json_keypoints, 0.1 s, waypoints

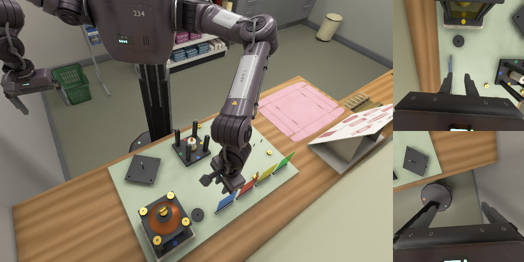R 403 -247 322, 0 0 -100, 41 -91 0, 110. L 583 345 178, 0 -1 -100, -85 -52 1, 28. Base. Camera 867 232 818, -62 3 -78, -3 100 6
{"right": {"points": [402.5, -247.3, 442.3, 376.5, -187.9, 322.2, 429.5, -306.7, 322.5]}, "left": {"points": [583.4, 345.7, 298.4, 562.4, 332.0, 178.6, 603.5, 357.4, 178.3]}, "base": [0.0, 0.0, 0.000]}

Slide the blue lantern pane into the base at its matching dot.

{"right": {"points": [403.3, -247.6, 442.6, 376.4, -188.2, 322.7, 429.2, -307.0, 322.5]}, "left": {"points": [597.2, 365.4, 278.4, 577.2, 351.7, 158.5, 617.5, 378.5, 158.4]}, "base": [0.0, 0.1, 0.000]}
